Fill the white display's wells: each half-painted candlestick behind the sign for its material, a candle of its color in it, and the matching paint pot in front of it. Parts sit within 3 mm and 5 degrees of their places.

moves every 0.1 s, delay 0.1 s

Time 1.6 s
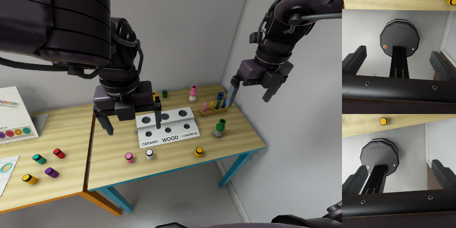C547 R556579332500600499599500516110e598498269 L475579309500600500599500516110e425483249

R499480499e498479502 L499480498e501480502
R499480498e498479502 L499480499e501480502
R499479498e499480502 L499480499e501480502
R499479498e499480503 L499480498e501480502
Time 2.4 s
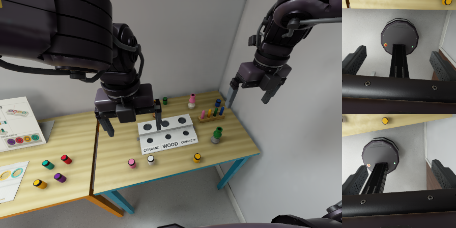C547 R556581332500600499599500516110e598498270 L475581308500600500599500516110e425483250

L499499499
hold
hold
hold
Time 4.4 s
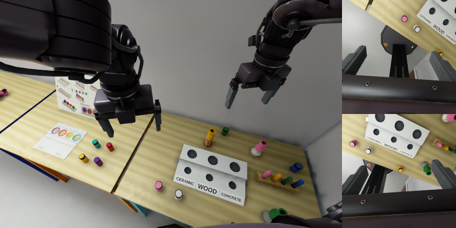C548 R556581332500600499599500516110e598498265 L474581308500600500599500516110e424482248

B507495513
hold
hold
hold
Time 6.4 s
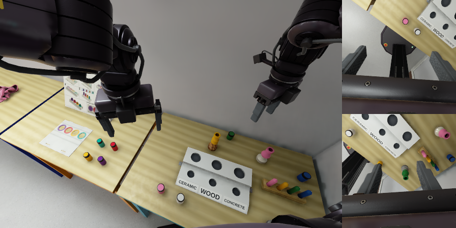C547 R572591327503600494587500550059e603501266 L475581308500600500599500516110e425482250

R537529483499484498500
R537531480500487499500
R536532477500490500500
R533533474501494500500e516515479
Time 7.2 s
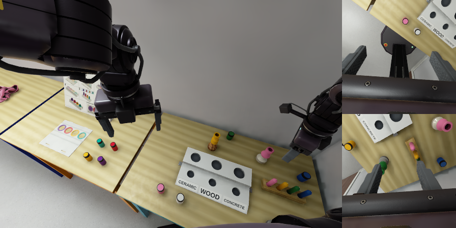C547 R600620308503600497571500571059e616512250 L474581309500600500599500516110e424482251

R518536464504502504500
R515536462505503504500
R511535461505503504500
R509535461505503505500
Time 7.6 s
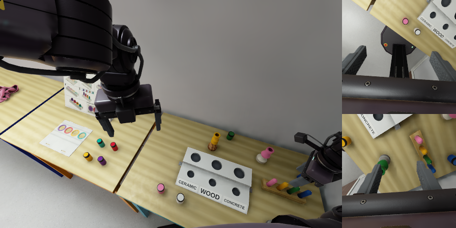C547 R608637293497600503573500569059e615511240 L474581309500600500599500516110e424482251

R507535461506504505500
R504535461507505505500
R502535461507505506500
R501535463506504505500
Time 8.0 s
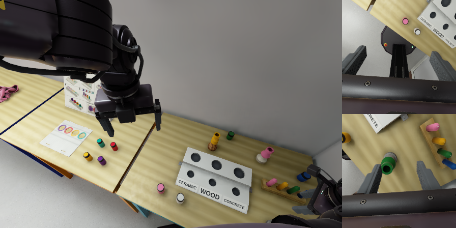C547 R610653277489599513577500564059e616513237 L474581309500600500599500516110e424482251

R500533466506504504500
R500527475505504503500
R499521483503502502500
R499514491502501501500
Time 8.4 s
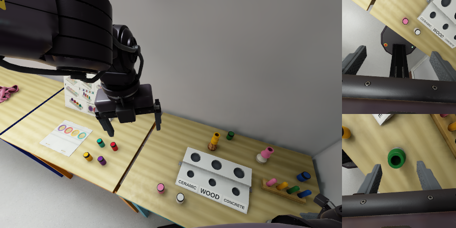C547 R611666265484596522580500560059e621522239 L474581309500600500599500516110e424482251

R499508496
R498503498
R499500499500500500500
hold
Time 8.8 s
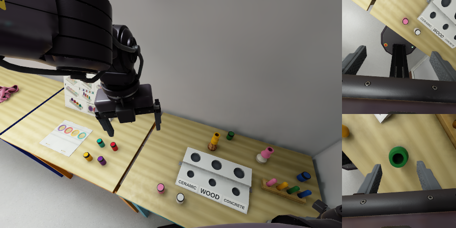C547 R611669263484596523581500559059e623527240 L474581309500600500599500516110e424482251

hold
hold
hold
R499499498
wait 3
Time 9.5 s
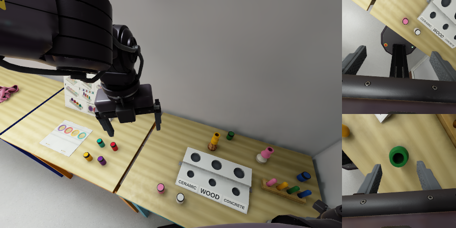C547 R611669263484596523581500559059e623527241 L474581309500600500599500516110e424482251

R498503500
R496509502
R495514504
R495517504
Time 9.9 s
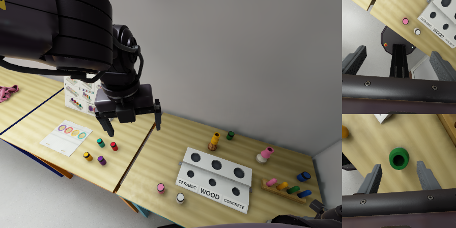C547 R610672264484596523581500559059e623529242 L474581309500600500599500516110e425482251

R496518503
R496516502500501500487
R497512502
R497508501500500500500
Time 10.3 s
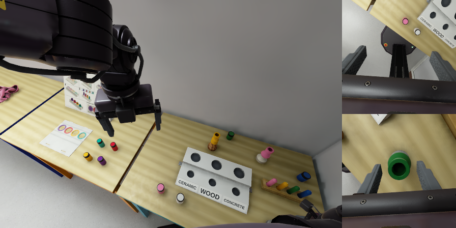C547 R608680266483596523581500559059e625537245 L474581309500600500599500516110e424482251

R498504500
hold
hold
R500499499500500500460
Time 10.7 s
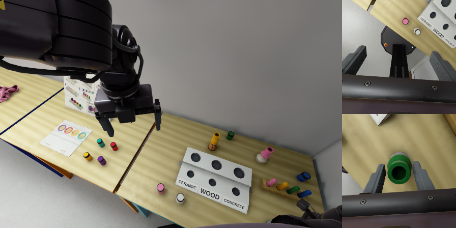C547 R608682266483596523581500559046e626539247 L474581309500600500599500516110e424482251

R500499499500500500460
R499499499500500500466
hold
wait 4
R499493499
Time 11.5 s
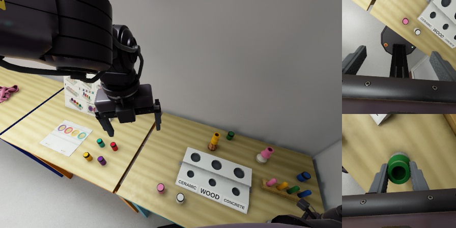C547 R608682266483596523581500559034e626539247 L474581309500600500599500516110e424482251

R498487500
R495481508
R491476519
R486475530
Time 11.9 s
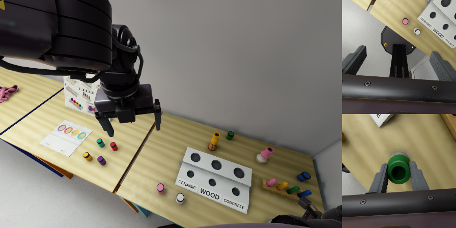C547 R607677268483596522581501559034e625535245 L474581309500600500599500516110e424482251

R482476537
R480479542
R481481543
R480483543e502511502
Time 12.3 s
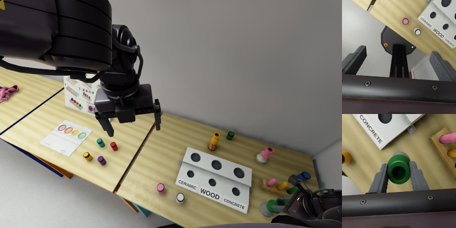C547 R601668284484596522581500559034e624531242 L474581309500600500599500516110e424482251

R481484543e503516505
R480486544e504520511
R481489544
R482495542
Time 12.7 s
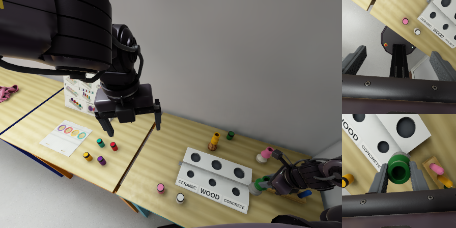C547 R593662303484596522581500559034e625537244 L474581309500600500599500516110e424482251

R484500538
R488505528
R492508517501500500500
R496507506
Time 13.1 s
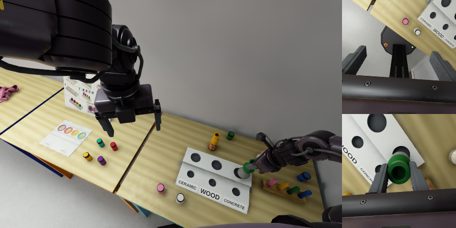C548 R586663319483596522581500559034e626547253 L474581309500600500599500516110e424482250

R499504500
hold
R499498498
hold
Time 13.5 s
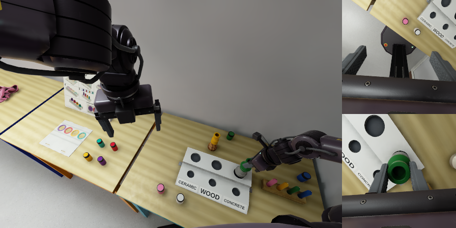C547 R586666322483596523581500559034e626550256 L474581308500600500599500516110e424482250

hold
hold
hold
hold
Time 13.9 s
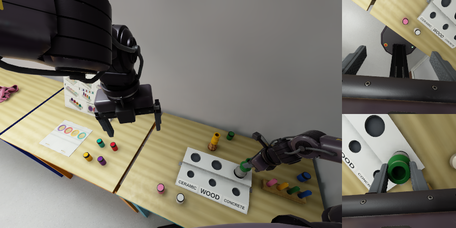C547 R585666322483596523581500559034e626550256 L474581309500600500599500516110e424482250

R499497498
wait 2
R499501499
R499505499
R499508498
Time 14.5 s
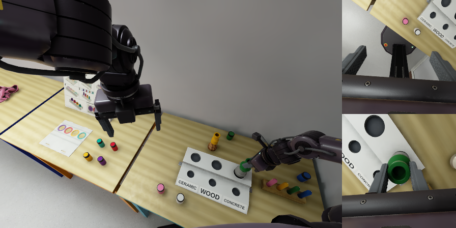C547 R586667322483596523581500559034e626551256 L474581309500600500599500516110e424482250

R499508499
R500507498
R499506498
hold
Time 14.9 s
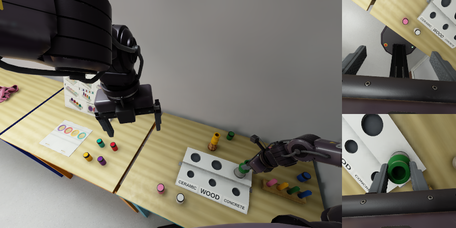C547 R586672322483596523581500559034e625553258 L474581308500600500599500516110e424482250

hold
R500499498
hold
R500500498500500499525
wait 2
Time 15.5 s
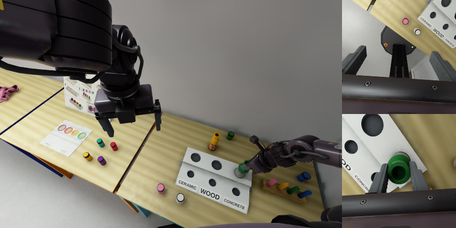C547 R585672322483596523581500559034e625554258 L474581309500600500599500516110e424482251

hold
hold
hold
hold
hold
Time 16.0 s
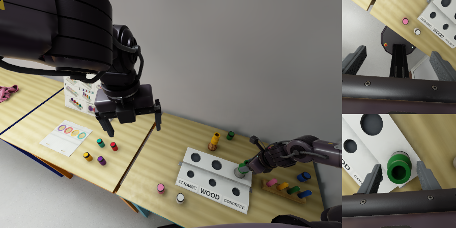C547 R586673322484596523581500559059e625554258 L474581309500600500599500516110e424482251

R499493499
R500485499
R504478501500499501500
R510476504501499501500
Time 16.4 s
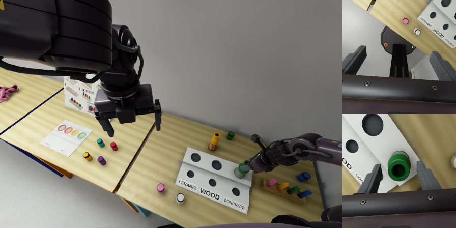C547 R586668322484596523581500559059e626552257 L474581309500600500599500516110e424482251

R524479511503498502500
R537485516503497503500
R545492519504497503500
R547498520504497503500
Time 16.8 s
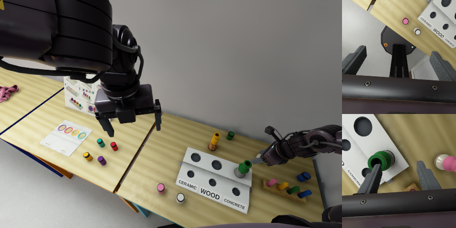C547 R599661328480594526579500562059e626547253 L475581309500600500599500516110e425482251

R548504518504497503500
R546507517504497503500
R543512515503498502500
R539516514502499501500
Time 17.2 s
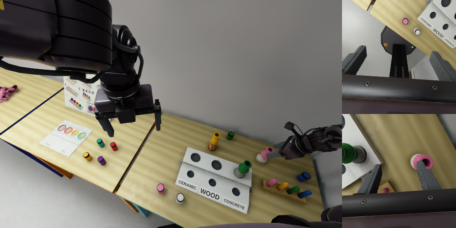C547 R619663336474592530576500565059e626550255 L474581309500600500599500516110e424482251

R528517511
R516516509
R507511506
R502506503
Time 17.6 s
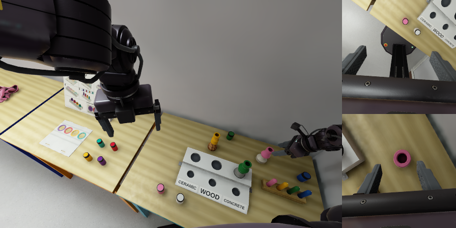C547 R630671341472591531575501566059e624559262 L474581309500600500599500516110e424482250

R500502501
hold
hold
hold
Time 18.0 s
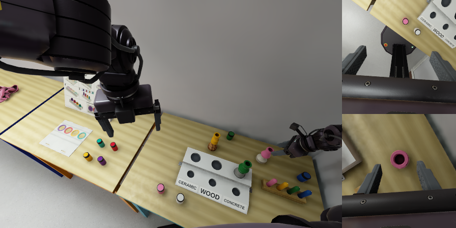C547 R631672342473591531575500566059e623561264 L474581308500600500599500516110e424482250

R499503500
R498508501
R495513503
R494516504
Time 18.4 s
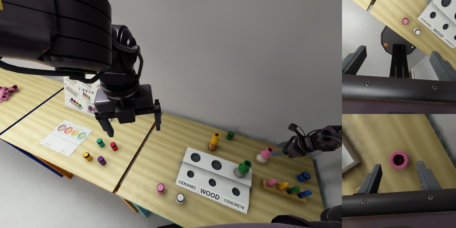C547 R631675343473591531575500566059e623563265 L474581309500600500599500516110e424482250

R494516504
R495514504500501499487
R495511503
R496507501
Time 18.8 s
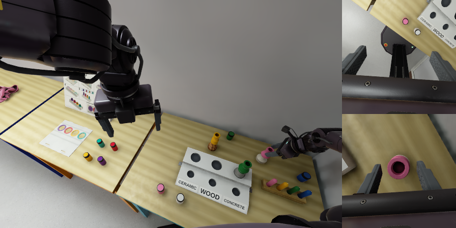C547 R628682345474591531576500565059e620568269 L474581308500600500599500516110e424482250

R498503499
hold
hold
R499498499500500500460
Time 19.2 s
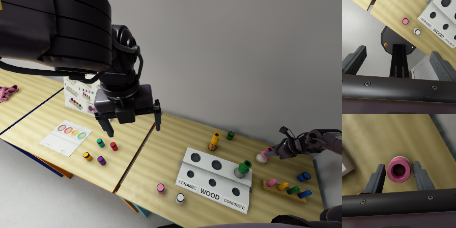C547 R628684346474591531576500565046e619570270 L474581308500600500599500516110e424482250

R499498499500500500460
R499499499500500500466
hold
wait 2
R499493499
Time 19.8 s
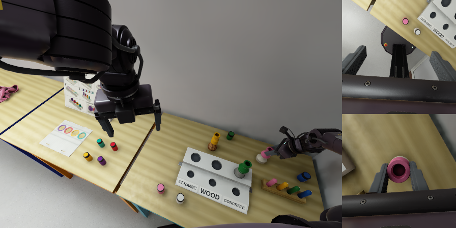C547 R628684346474591531576500565034e619571270 L474581309500600500599500516110e424482250

R497486499
R491478499
R481474498
R468474499
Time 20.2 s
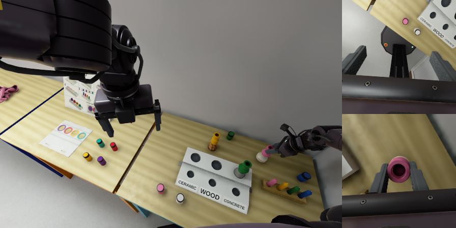C548 R625678345474592531576500565034e621567268 L474581308500600500599500516110e424482250

R457478499
R450482499
R449486499501499501500
R449489499
